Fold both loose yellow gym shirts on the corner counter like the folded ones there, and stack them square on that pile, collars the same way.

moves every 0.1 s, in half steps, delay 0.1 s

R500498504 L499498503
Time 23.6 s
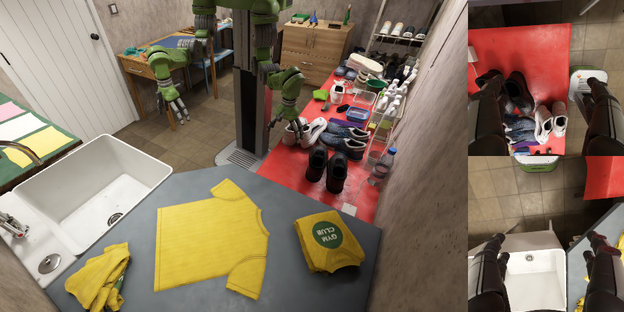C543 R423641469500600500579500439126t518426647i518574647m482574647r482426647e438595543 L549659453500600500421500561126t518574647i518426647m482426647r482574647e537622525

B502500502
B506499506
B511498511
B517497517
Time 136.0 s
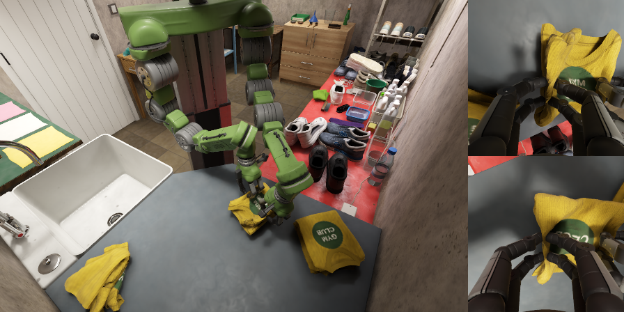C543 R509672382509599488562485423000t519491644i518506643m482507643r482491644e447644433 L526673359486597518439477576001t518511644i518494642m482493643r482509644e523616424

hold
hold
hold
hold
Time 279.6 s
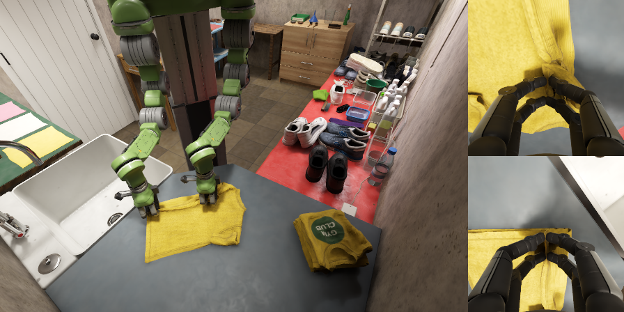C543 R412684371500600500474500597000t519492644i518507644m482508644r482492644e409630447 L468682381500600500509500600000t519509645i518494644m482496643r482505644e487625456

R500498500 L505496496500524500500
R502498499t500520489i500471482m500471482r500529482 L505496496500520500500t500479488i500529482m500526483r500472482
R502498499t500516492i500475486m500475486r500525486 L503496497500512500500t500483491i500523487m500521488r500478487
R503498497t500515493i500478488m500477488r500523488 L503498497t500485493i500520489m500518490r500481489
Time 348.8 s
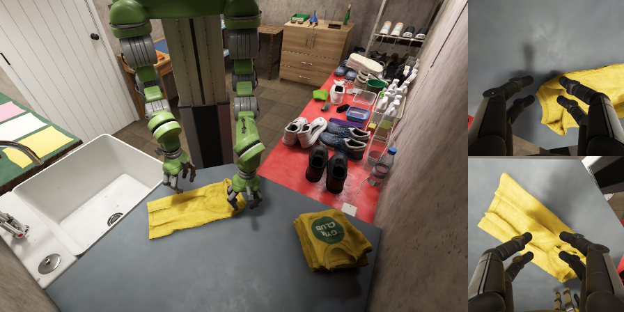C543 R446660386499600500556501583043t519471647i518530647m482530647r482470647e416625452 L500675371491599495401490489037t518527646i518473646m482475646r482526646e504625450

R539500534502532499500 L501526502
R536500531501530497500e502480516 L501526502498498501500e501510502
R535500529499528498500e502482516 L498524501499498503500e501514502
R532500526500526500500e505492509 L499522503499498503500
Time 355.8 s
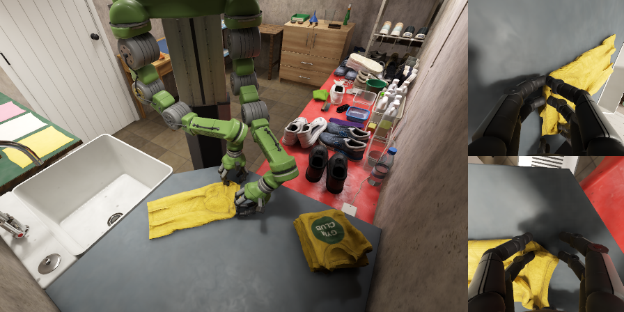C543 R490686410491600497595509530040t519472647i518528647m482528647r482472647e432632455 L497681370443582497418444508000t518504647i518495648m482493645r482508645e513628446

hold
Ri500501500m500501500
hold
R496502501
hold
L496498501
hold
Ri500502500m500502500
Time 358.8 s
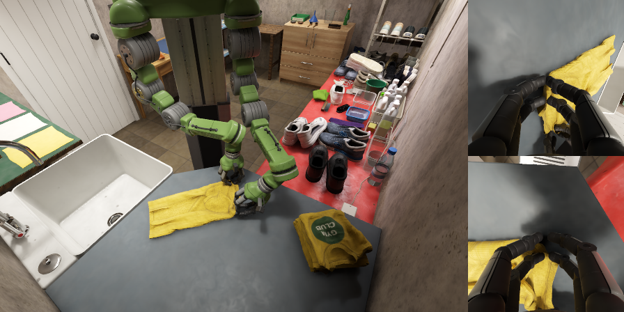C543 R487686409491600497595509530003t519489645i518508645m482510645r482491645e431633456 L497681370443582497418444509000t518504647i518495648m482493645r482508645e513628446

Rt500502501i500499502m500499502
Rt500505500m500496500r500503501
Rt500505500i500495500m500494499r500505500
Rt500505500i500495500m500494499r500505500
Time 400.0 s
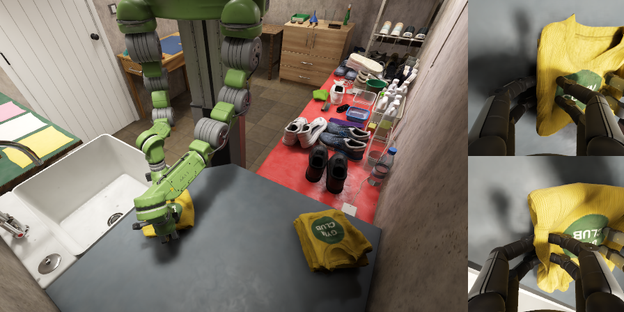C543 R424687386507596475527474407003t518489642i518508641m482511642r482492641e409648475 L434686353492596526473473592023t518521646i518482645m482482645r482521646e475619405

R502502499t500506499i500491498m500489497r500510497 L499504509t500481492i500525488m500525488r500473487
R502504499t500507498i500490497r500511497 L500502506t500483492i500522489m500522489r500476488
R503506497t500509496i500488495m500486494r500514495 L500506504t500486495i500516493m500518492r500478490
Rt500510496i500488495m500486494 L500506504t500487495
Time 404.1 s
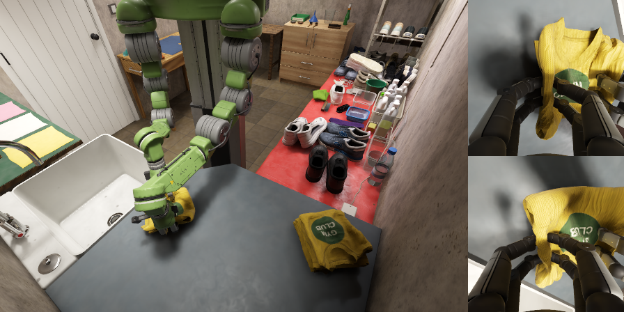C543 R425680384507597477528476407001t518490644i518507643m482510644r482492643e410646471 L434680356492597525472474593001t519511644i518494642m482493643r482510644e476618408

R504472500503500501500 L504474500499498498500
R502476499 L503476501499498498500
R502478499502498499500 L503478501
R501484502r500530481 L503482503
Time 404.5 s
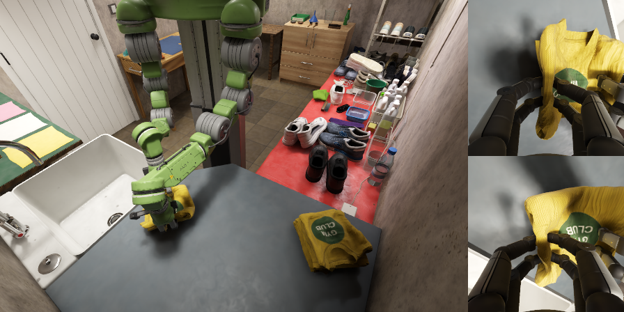C543 R426675384507597478529477407001t518490644i518507643m482510644r482492643e410644468 L434675356493597523471475593001t519511644i518494642m482493643r482510644e476616409

R501490502
R501496502
L501498502
hold
hold
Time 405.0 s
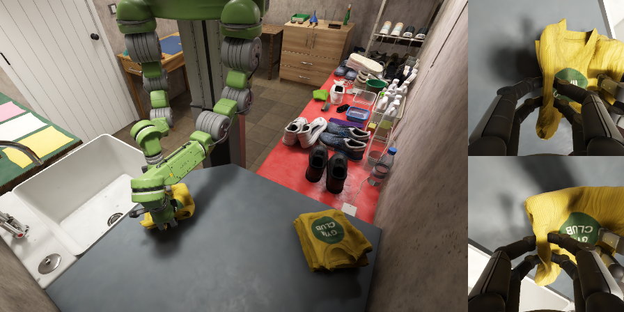C543 R426673384507597478529477407001t518490644i518507643m482510644r482492643e410643467 L435673356493597524471475593001t519511644i518494642m482493643r482510644e476614409

hold
L501498502498500501500
Re499498498 Le500510500
hold
hold
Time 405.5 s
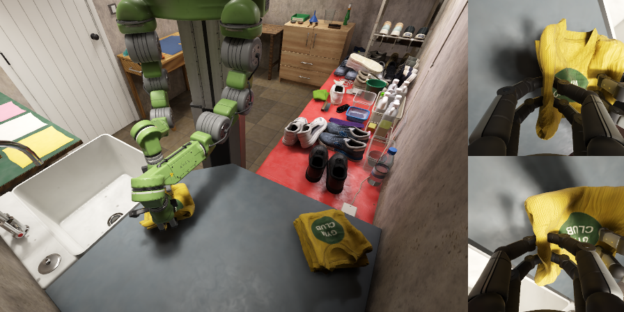C543 R426673384507597478529477407001t518490644i518507643m482510644r482492643e410643467 L435673356492597523471476593001t519511644i518494642m482493643r482510644e477615409

L501500502
hold
hold
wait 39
R502490499503498501500 L506488500497498499500
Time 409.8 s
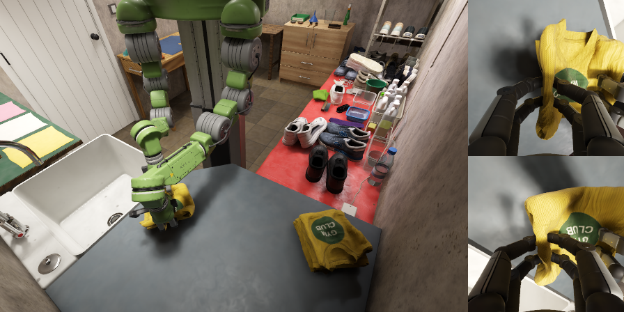C543 R426673384507597478529477407001t518490644i518507643m482510644r482493643e410643467 L435673356493597523471476593001t519511644i518494642m482493643r482510644e476616409

R503480497503496501500 L509480496497494499500
R504474494501494502500 L510476494497494499500
R506476493501494502500 L512476493500494500500
R506478493500494500500 L513476495500494500500
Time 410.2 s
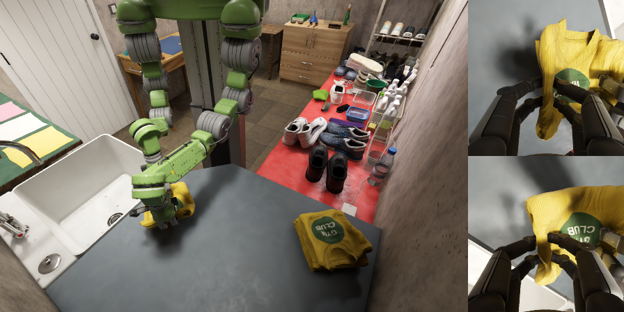C543 R426669383507598480532479408001t518490644i518507643m482510644r482493643e411641464 L436670354493598521468478592001t519511644i518494642m482493643r482510644e478613409

R506478493500494500500 L511478496500494500500
R504478494500494500500 L509478496500494500500
R503476492500492500500 L511476496500494500500
R503476492500492500500 L511476496500494500500
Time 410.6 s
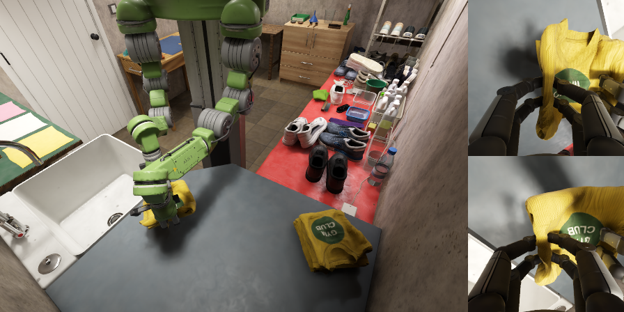C543 R428665381508598480536479409001t518490644i518507643m482510644r482493643e412638461 L439665353491597521464478590001t519511644i518494642m482493643r482510644e479611409

R503476492500494500500 L511476496500494500500
R506478493500494500500 L511478496500494500500
R506478493500494500500 L509478496500494500500
L506486500
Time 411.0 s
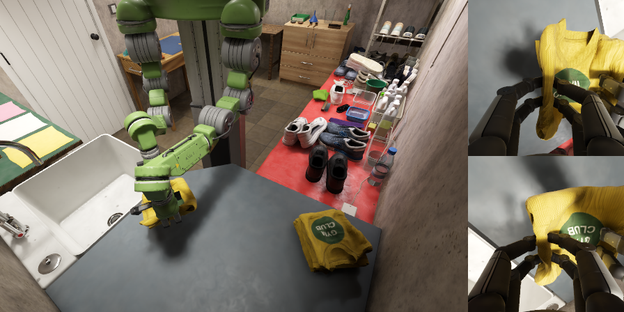C543 R428661379509598481541479411001t518490644i518507643m482510644r482493643e412636458 L441661351490597520460478589001t519511644i518494642m482493643r482510644e480608408

R501494502 L503494501500498500500
hold
hold
hold
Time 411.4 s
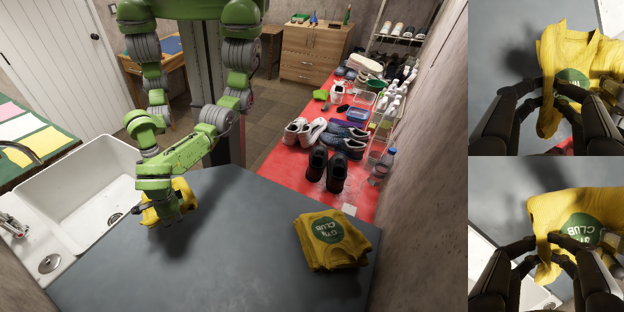C543 R429659378509598481542479412001t518490644i518507643m482510644r482493643e412635457 L442659351490597520458477588001t519511644i518494642m482493643r482510644e480607408

hold
hold
L499498503
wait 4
B500500503
B500500512
B500500523
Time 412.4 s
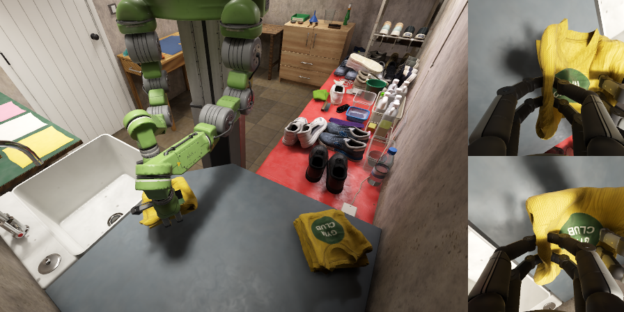C543 R429659378509598481542479412001t518490644i518507643m482510644r482493643e412635457 L442659351490597520458477588001t519511644i518494642m482493643r482510644e480607408

B500501535
B501501546
B501501555
B500501563
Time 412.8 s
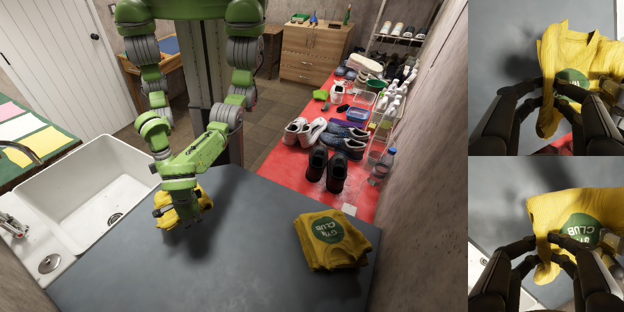C543 R443659375511598482552479417001t518490644i518507643m482510644r482493643e416635452 L459659350488597519448478582001t518511644i518494642m482493643r482510644e488607410

Rt500522488 B500502569
B501502574
B501501576
B500501577
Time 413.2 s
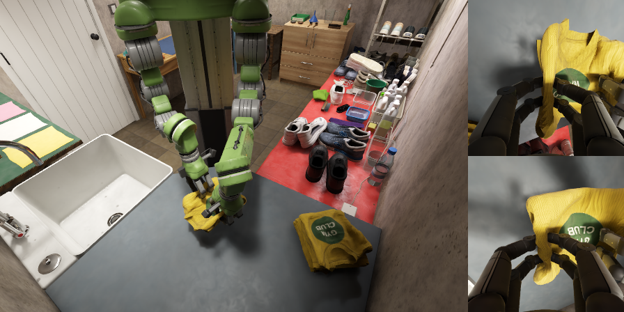C543 R468659374515598485569479430001t518490644i518507643m482510644r482493643e425635443 L489659352484597516432477569001t518511644i518494642m482493643r482510644e505607417

B500502577
B500502574
B500501569
B501501562
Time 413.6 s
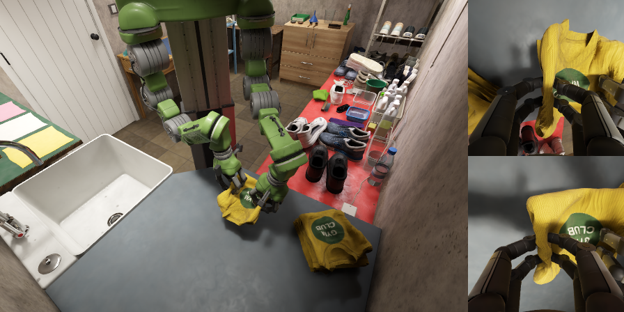C543 R495659378517598489583479448001t519490644i518507643m482510644r482493643e437635436 L520659362481597512418477552001t518511644i518494642m482493643r482510644e520607429

B501501555
B500501546
B500500535
B500500524
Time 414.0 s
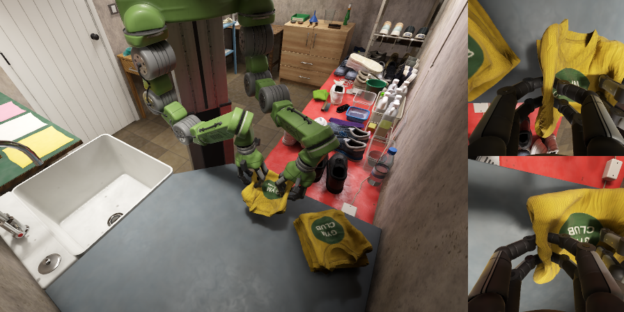C543 R513659384519598492590479461001t519490644i518507643m482510644r482493643e447635433 L540659372479597509411477539001t518511644i518494642m482493643r482510644e530607440

B500500512
hold
hold
hold
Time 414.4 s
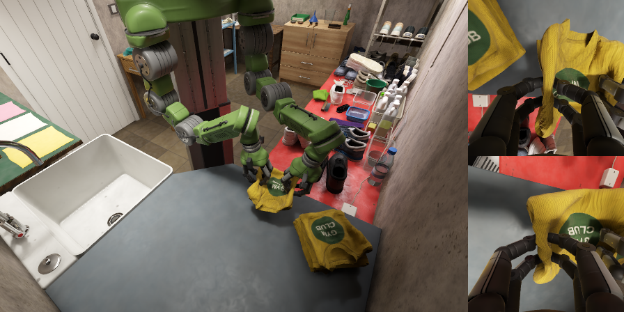C543 R516659386519598492591479464001t519490644i518507643m482510644r482493643e449635432 L544659375479597508409477536001t518511644i518494642m482493643r482510644e532607443

hold
hold
hold
hold
hold
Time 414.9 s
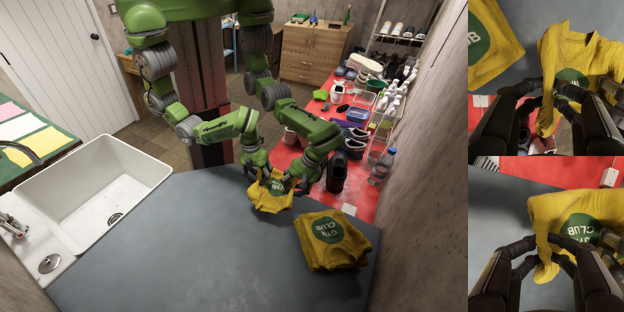C543 R516659386519598492591479464001t519490644i518507643m482510644r482493643e449635432 L543659375479597508409477536001t518511644i518494642m482493643r482510644e532607443

hold
R508492488498496501500 L510490494497496499500
R517484476496490501500 L525480486495490498500
R523480472494488502500 L530478484495488498500
R523480472494488500500 L528480485496488500500
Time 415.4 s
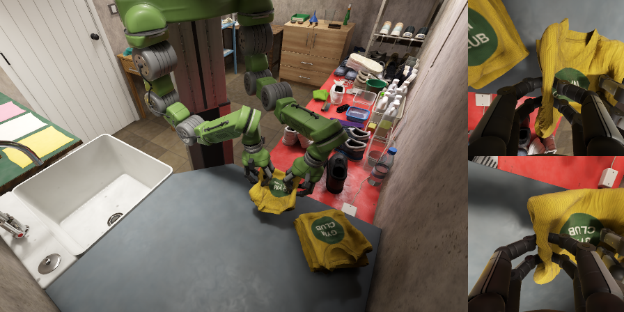C543 R518657383519598492593479469001t519490644i518507643m482510644r482493643e453632429 L547657373480598505408479532001t518511644i518494642m482493643r482510644e534605442

R523480472496488500500 L528482485494488502500
R523482472496488500500 L528482485494488502500
R523484472494488500500 L526484484496488500500
R523488470494488502500 L526486484496488500500
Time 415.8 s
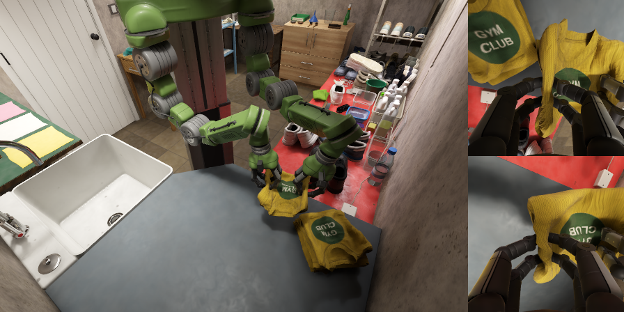C543 R523654377519598490595479477001t519490644i518507643m482510644r482493643e458629425 L553654369478598500406479526001t518511644i518494642m482493643r482510644e537603440

R524490469496488501500 L528488483494488500500
R524492469496488500500 L528492483494488500500
R525494471495488498500 L528496483496486500500
R526494468494486500500 L530496482496486500500
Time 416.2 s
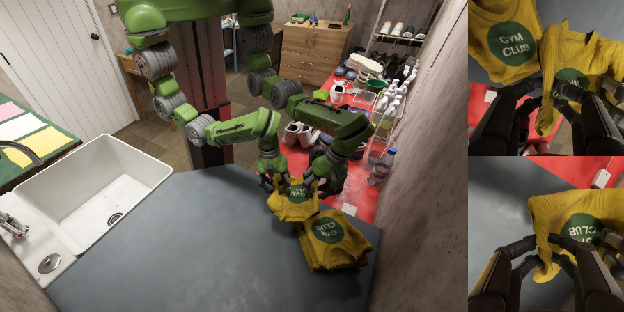C543 R530652369519598489597480487001t519490644i518507643m482510644r482493643e464625419 L560652364478597494404479517001t518511644i518494642m482493643r482510644e542601437

R527496466494486500500 L529494480494486500500
R529496465496486500500 L531494480494486500500
R530496462495486498500 L531496480496486500500
R530496462493486498500i500471482e513490484 L531498480496486500500e521498483
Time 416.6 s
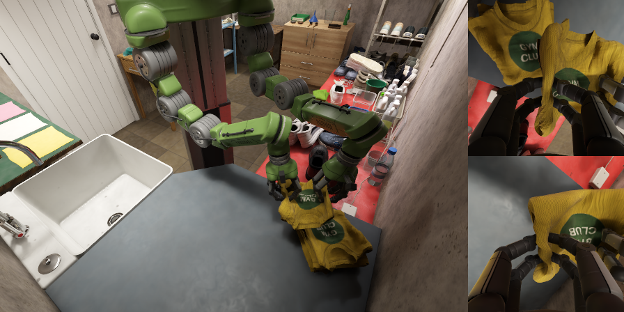C543 R536651361520597488598480498001t519490644i518507643m482510644r482493643e470621413 L567651359478597489402479507001t518511644i518494642m482493643r482510644e546600434

R529496465494486500500e521474477 L529496480496486500500
R527496466496486500500 L529496480495486498500
R526494468495488498500 L527496481495486498500
R523498472497488497500 L524498484496488500500
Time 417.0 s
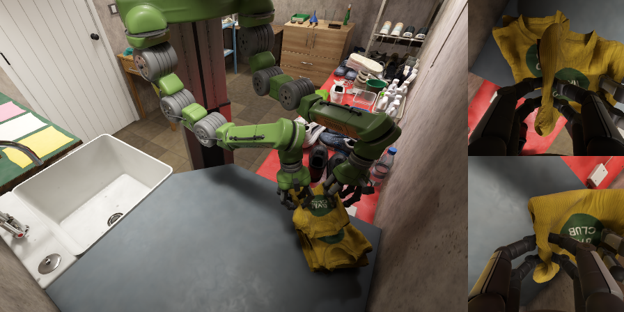C543 R543651353521597486598480507001t519490644i518507643m482510644r482493643e474617409 L573651355480597485402480499001t518511644i518494642m482493643r482510644e549599432

R522498474497490499500 L520496486496490500500
R518498476497492499500 L516498487497492499500
R515498479497492499500 L515498488497492499500
R512498482497492499500 L513498489497492499500
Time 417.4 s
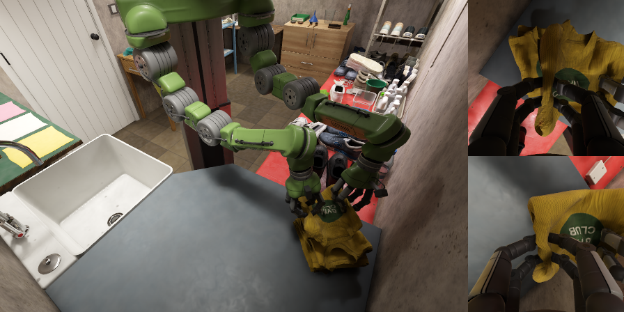C543 R548651347522596486597480515001t519490644i518507643m482510644r482493643e478612405 L578651351481596481402479492001t518511644i518494642m482493643r482510644e552597430

R511502483497494499500 L512500491497492499500
R511502483497494499500 L510502492497494499500
R509504486497494499500 L508504493497494499500
R508504488 L508506493
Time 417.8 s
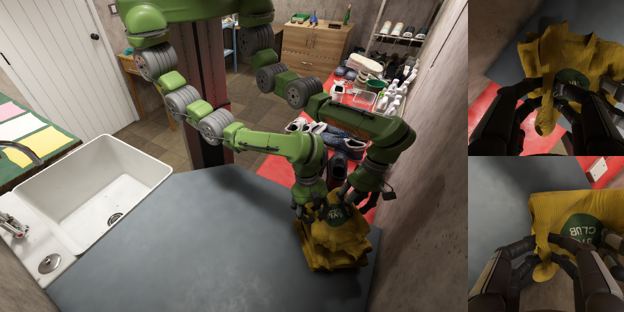C543 R552651343523596486596480520001t519490644i518507643m482510644r482493643e480609402 L582651348483596479403480487001t518511644i518494642m482493643r482510644e553595429

R506506489499496498500 L506506493500496500500
R506506489499494498500 L504506494498494501500
R503508492 L503508497
R502506495498498501500 L501504497499498498500
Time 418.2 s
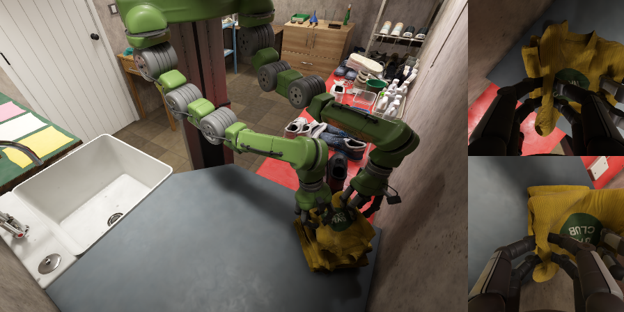C543 R554653340524596486595479524001t519490644i518507643m482510644r482493643e482606400 L584654346483596477404479484001t518511644i518494642m482493643r482510644e555594427

R499504498 L498502501
hold
hold
hold
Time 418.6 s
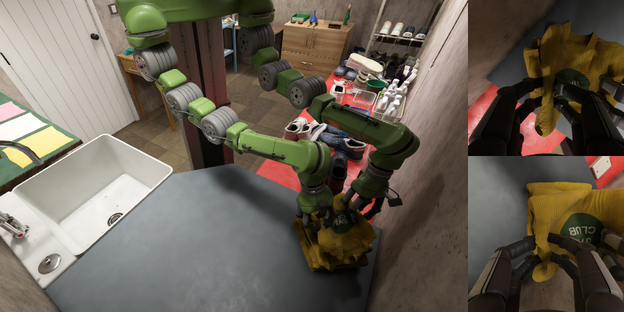C543 R555655339524596486595480524001t519490644i518507643m482510644r482493643e482605399 L585655345484596477403480483001t518511644i518494642m482493643r482510644e555594426

hold
hold
R494496502 L495498504
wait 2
R494498502 L495496504
hold
R496498501
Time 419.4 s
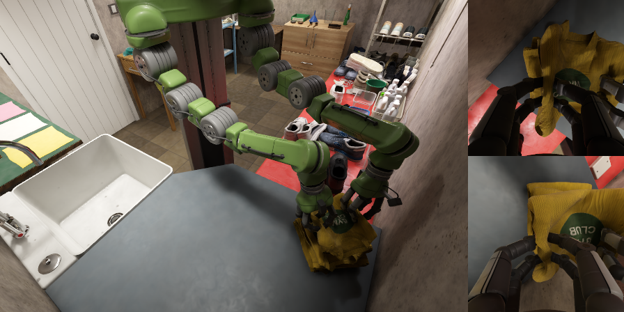C543 R554654339524596486595480525001t519490644i518507643m482510644r482493643e482606399 L584654345484596477403480483001t518511644i518494642m482493643r482510644e555594427

hold
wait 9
R496506501 L494506502
R496512501499500503500 L494512500501500497500
R496516500 L496516500
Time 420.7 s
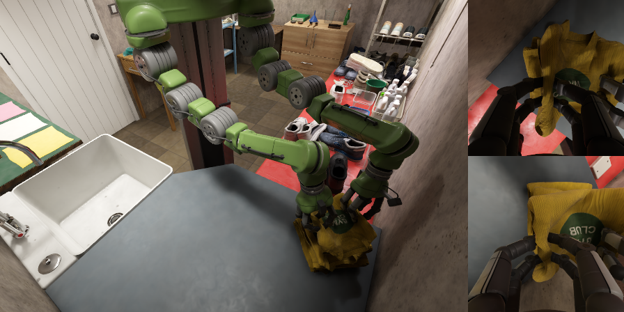C543 R554656339524596486595480524001t519490644i518507643m482510644r482493643e482606399 L584656345484596477403480483001t518511644i518494642m482493643r482510644e554595426

R496514500500502500500 L498514501
R496516500500502500500 L496514501i500529482
R496516500 L496514501499500498500
R496514501 L497516503
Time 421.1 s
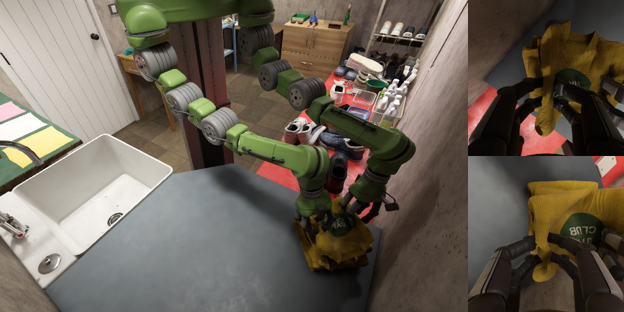C543 R554659338523596485595481523001t519490644i518507643m482510644r482493643e483606399 L584659344485596478403481483001t518511644i518494642m482493643r482510644e555595426

R496514501 L497514503
R496516501 L497514503
R496516501 L497516503
R496516501 L497516503
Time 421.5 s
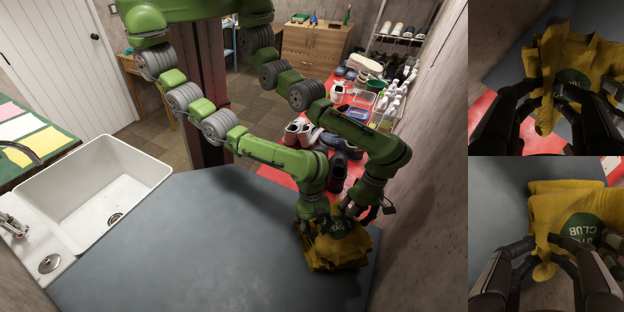C543 R554663338522596485595481524001t519490644i518507643m482510644r482493643e482608399 L584663344485596478403481484001t518511644i518494643m482493643r482510644e555597425

R497514503 L497514503
R497514503 L495514504
R496514501 L495516504
R496516501 L495516504
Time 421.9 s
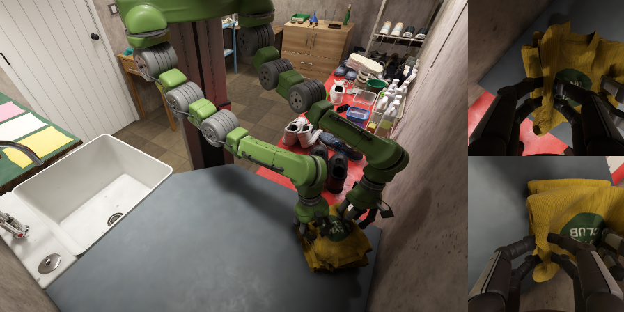C543 R554667338522596485595481524001t519490644i518507643m482510644r482493643e482608399 L584667344485596478403481484001t518511644i518494643m482493643r482510644e555597425

R496516501 L495514504
hold
R497502503
L496498506
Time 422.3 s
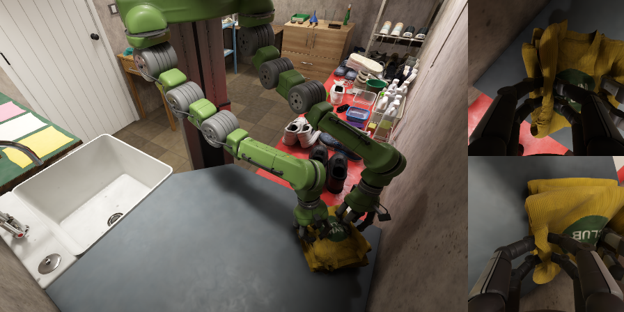C543 R554670338523596485595481523001t519490644i518507643m482510644r482493643e482609399 L584670344485596478403481484001t518511644i518494643m482493643r482510644e555598425

hold
hold
hold
hold
hold
hold
hold
hold
hold
hold
hold
hold
hold
hold
hold
hold
Rt500523487
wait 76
R494496502 L497496503499500498500
R492494501499500503500r500529482 L500494504500500496500
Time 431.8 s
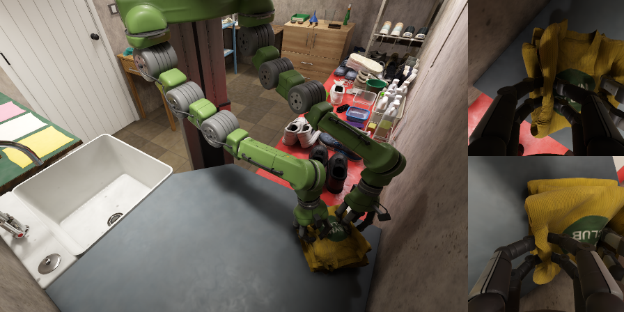C543 R554670338522596485595481524001t519490644i518507643m482510644r482493643e482609399 L585670344486596478403482484001t518511644i518494643m482493643r482510644e555598425

R492496501498500505500t499522488i500472483m500469481 L500494504500500496500i500528483r500468481
R492496501500500504500t499520490i500475486m500472484r500526485 L500494504500502496500t500480489i500525485m500527484r500471483
R492496501500502504500t500516492i500479489m500476488r500521489 L502494506t500483492i500521489m500523488r500475487
R492494501t500515493i500481491m500478490r500519491 L502494506500502496500t500485493i500519490m500521489r500478488
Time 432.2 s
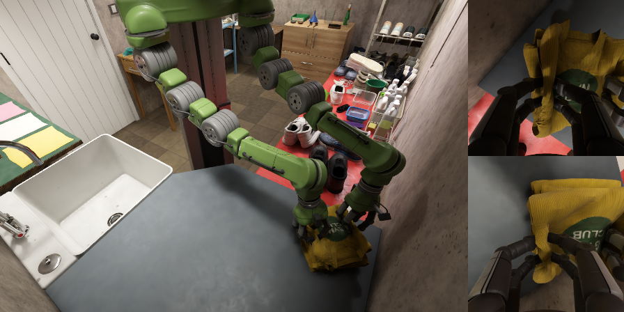C543 R553669338519597485596484523001t519490645i518507643m482510644r482493643e483608399 L585669344488597478402484485001t518511644i518494643m482493643r482510644e554598425

R493494503499500503500t500510495i500487494m500484493r500513494 L502496506500504496500t500489496i500513495m500515494r500483493
R490496502500500504500t500501500i500500501m500497499r500501500 L500496504500504496500t500499500i500499501m500501500r500497499
R492496501500500504500t500493501i500509503m500507501r500491502 L500494504500502496500t500506501i500489503m500491502r500507501
R492496501500500504500t500494502i500510504m500507502r500490503 L500494506500502496500t500505501i500489503m500491502r500507501
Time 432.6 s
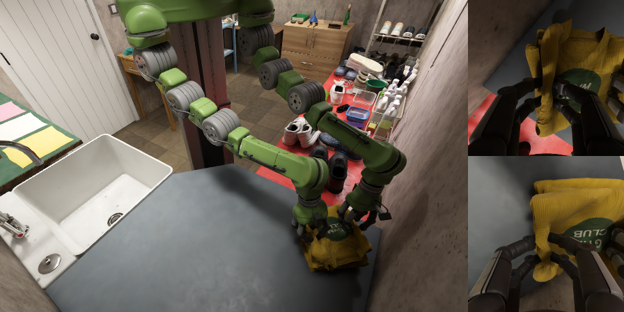C543 R552669337516597484597487523006t519488646i518510645m482512645r482490645e484607399 L587669344491597479402488487006t518513646i518491644m482490645r482512645e554598425

R490496502498502505500t499490501i500513502m500511501r500487502 L502496506500504496500t501508501i500486503m500487502r500510502
R490496502t500496501i500506501m500505501r500494501 L502498506500504496500t500504501i500494501m500494501r500505501
R490496502499500503500t500495500i500505500m500505500r500495500 L500496506t500505500i500495500m500494500r500505500
R489496500500500504500t500498500 L500494506500502496500t500502500m500498500
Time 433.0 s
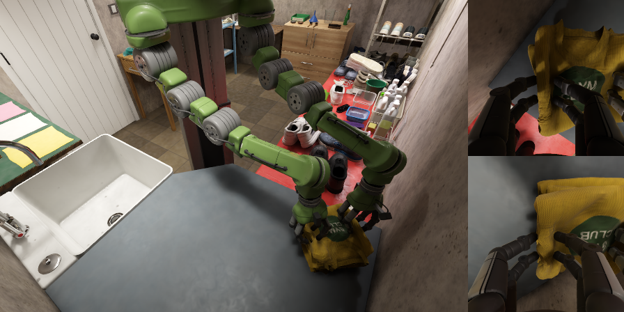C543 R551668337514598483597490522024t518480647i518520647m482520647r482480647e484606399 L588669345493598480401490489024t518520647i518480647m482480647r482520647e554598425

R490496502t500495500i500504500m500505500r500495500 L502494506500504496500t500505500i500495500m500495500r500505500
R490496502499502503500t500498500i500502500m500502500r500498500 L502496506500504496500t500503500i500497500m500497500r500503500
R489496500500502504500t500497500i500503500m500503500r500497500 L502496506500506496500t500503500i500497500m500497500r500503500
R488494502500500504500m500502500r500498500 L503496507500508496500t500502500i500498500m500498500r500502500
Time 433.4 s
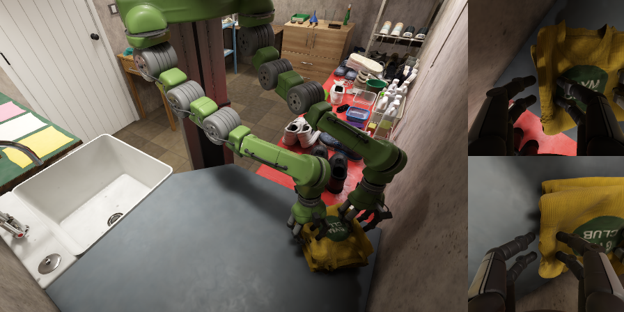C543 R549668337510598483598494521033t519476647i518524647m482524647r482476647e484605399 L589668345495598481400494493033t518525647i518476647m482476647r482525646e554598425

R486494503498500505500m500502500r500498500 L505494507500510496500
R486496501 L507494508500510496500
R486496501500502504500 L507494508500508494500
R484496504500502504500t500499500i500501500m500501500r500499500 L505494509498508494500t500501500i500499500m500499500r500501500
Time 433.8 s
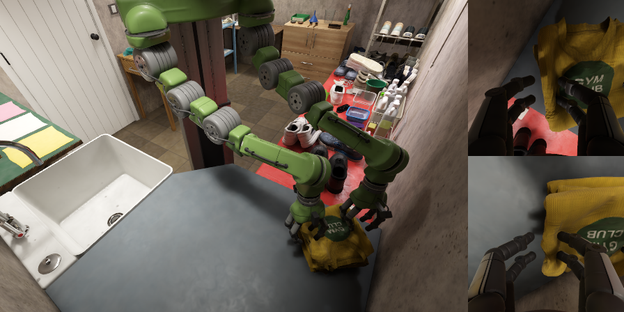C543 R547667337507598482598497521036t519474647i518526647m482526647r482474647e484606399 L592667346497598481400497500036t518526647i518474647m482474647r482526646e555598425

R487494505498500505500 L502494510499510496500
R490494506500500504500t500498500i500501499m500502500r500498500 L500494511500510496500t500501500i500498500m500498500r500501500
R492490507i500501499m500501500 L499490509t500501500r500501500
R492486507i500501499m500501500 L497486510499504498500t500501500r500501500
